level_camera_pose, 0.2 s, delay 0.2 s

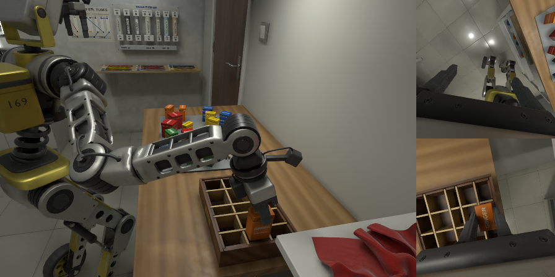R 134 380 377, 33 94 7, 21 0 -98, 31. L -569 96 1117, 0 100 0, 83 0 -55, 110. Base. Camera 507, 2 47 88, 100 -4 0
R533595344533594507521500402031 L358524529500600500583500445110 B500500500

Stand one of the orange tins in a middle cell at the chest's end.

R533606344534594507521500402000
